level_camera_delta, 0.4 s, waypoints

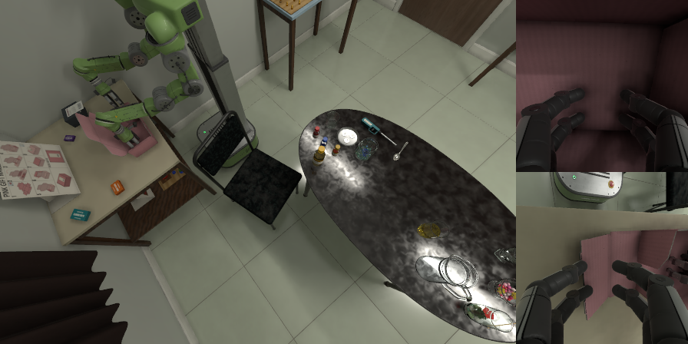R -1023 1023 874, 26 90 -34, 56 -43 -70, 31, tips 19 -26 148, 18 21 147, -18 21 146, -18 -21 147. L -882 1074 618, -1 100 0, 62 0 -79, 45, tips 18 30 147, 18 -30 147, -18 -31 147, -18 32 147. Base. Camera 1092, -12 93 34, 99 13 0

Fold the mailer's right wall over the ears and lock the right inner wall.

R513492482515501511484t500516496i500501499m500501500r500500500 L502513501501500499508t500500499i500494501m500497501r500498501 B500500500
